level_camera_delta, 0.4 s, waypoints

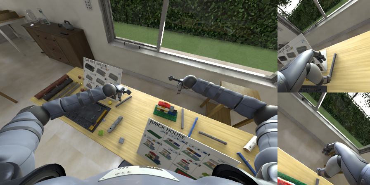R 306 577 481, -1 100 1, 39 -1 92, 54, tips 15 12 124, 23 81 125, 7 81 125, -10 40 66, -22 40 59. L -131 598 438, 0 100 0, -11 0 -99, 54, tips 15 -12 124, 24 -81 126, 6 -81 125, -10 -40 66, -21 -39 60. Base. Head 0 52. Camera 766, 0 78 62, 100 0 0

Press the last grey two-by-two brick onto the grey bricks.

R500501500500500500499t500500500i500500500m500500500r500500500l501500500 L500500501500500500501t500500500i500499500m500500500r500500499l501499500 B485500500
